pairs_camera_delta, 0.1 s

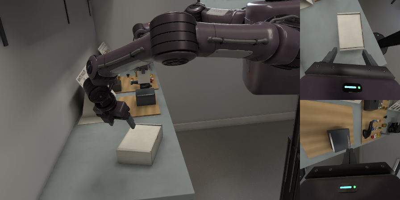R -40 -169 1444, 2 54 84, -11 -84 54, 0. L -104 88 906, 28 58 76, 91 8 -40, 81. Base. Camera 1476, -8 -92 -38

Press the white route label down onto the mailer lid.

R: position x=+2 y=+16 z=-30 rotation rx=+1.3 ry=-5.3 rz=-1.5 | L: position x=+0 y=+0 z=+0 | base forward=+0 left=+0 turn_left=+0.0
